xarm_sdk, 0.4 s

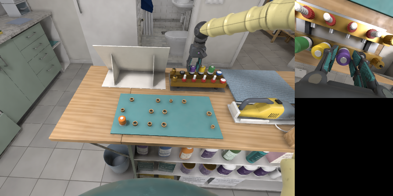R 899 -327 101, 0 0 -100, 9 100 0, 44. Base. Camera 131 -4 622, 70 -3 -72, -4 -100 0
arm.set_servo_cartesian([899.0, -326.7, 101.1, -179.9, 0.2, 175.1])
arm.set_gripper_position(335)
base.move(0.0, 0.0, 0.0)

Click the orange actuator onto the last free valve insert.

arm.set_servo_cartesian([898.3, -326.6, 117.4, -179.9, 0.1, 175.1])
base.move(0.0, 0.1, 0.0)
